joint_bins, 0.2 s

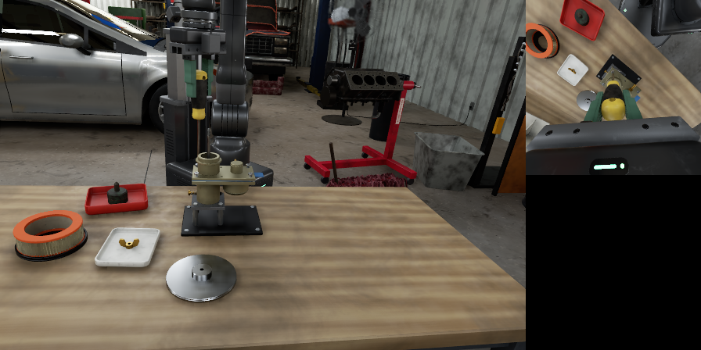R joints 47 11 79 0 89 133, 283 -332 301, 0 0 -100, -1 100 0, 32. Torso joints 385. Base. Camera 862 -846 439, -56 73 -39, 77 63 7

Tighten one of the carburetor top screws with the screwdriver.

129 128 128 129 128 39 51 128 128 128 128
